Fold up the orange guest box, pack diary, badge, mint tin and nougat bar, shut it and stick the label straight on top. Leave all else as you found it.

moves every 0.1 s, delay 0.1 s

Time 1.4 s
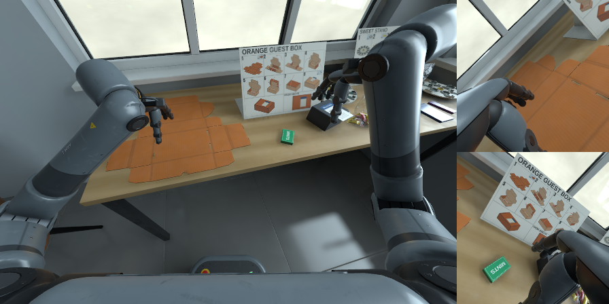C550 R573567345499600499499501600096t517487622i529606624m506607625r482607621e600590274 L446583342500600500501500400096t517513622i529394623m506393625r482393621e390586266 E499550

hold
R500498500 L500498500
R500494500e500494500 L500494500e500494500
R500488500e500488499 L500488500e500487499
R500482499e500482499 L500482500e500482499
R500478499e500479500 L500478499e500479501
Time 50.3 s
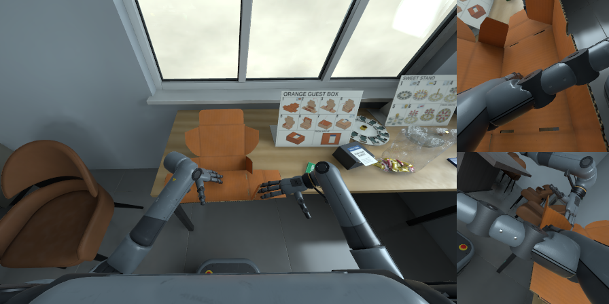C550 R555664320479598499402479499096t624502532i533643596m506652602r479640602e590615237 L467661325476596488416473453096t624498532i534356595m506340592r478354595e425621241 E499550

R469503514m500501499r500504496 Li499505505m500510514r500502502
R469507514m500502498r499505494 Li499506507m500511515r500504504
R470505509r499505494 Li499506506r501505505
R473502502m500501499r500502497 Li499506506m500511515r501505505
R478502496m500500501r500500499 Li499505504
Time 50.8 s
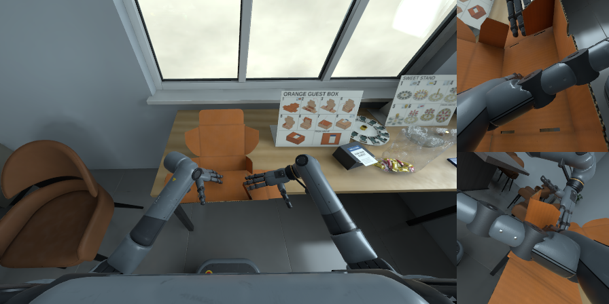C550 R540666325480598500402480500096t624502532i533643596m506654600r478645597e584617243 L468660326476596488416474452096t624498532i533358598m506342595r478357598e425621242 E499550

R482504493m500499501r500499501 Li500503503r500502503
R488504493 Li500501501m500512514r500501502
R492503495i500500501m500499501 Li500499500r500502503
Li500500501r500500501
R507499503500501501500i500499501 Lr500499499
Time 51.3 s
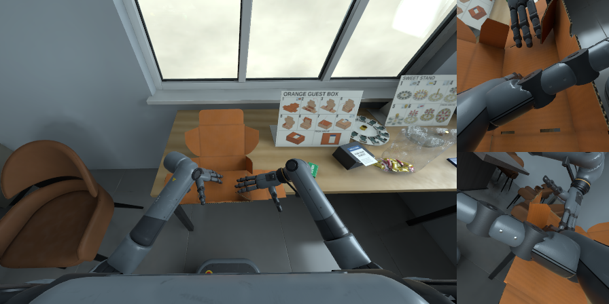C550 R533667322479598500402479500096t624502532i533643596m506653601r478644597e582619240 L468660326476596489416474452096t624498532i533358597m506342594r478357598e425621242 E499550

R529493509500505502500i500501498 Li500499499m500512514r500499498
R546491507500511504500i501504494e510497488 Lm500512514r500498496
R549497492501518506500i500502497 Li500499498m500512514r500497495
R543503476502523508500i500499501 Li500498497m500512514r500499497
R534507466503525509500 Li500498496r500500501
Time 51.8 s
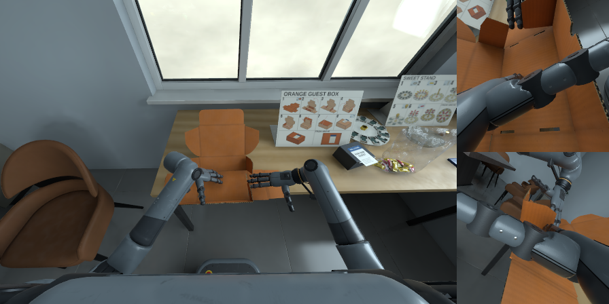C550 R551664321473596506406472520096t624502532i534645593m506653602r478644597e585618226 L468661325476596488416474453096t624499532i533357596m506341593r478354594e425621241 E499550

R525508464503525509500 Li500500499m500512514r500502503
R519510462504525508500 Li500502502m500512514r500502503
R513513459505525508500 Li499504505r500504505
R505519457506525508500e462482442 Li499504506r501505506
R498524457507526507500e470474446 Li499504506m500511513
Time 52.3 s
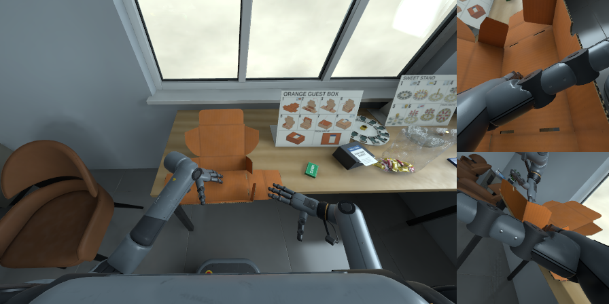C550 R562669301465589529431455557096t624502532i533643596m506653602r478644597e569612192 L468661326476596488416473452096t624499532i533357595m506341592r478355596e425621242 E499550

R494526459507525506500e476472454 Li499504506m500510512r501505506
R492531467507523505500e478481471 Lm500508511
R489543487507520505500e482499496 Li499504505m500507510
R488544512506516504500e495514517 Li500500499m500506509
R491528537504509502500e512520527 Li501496494m500508511
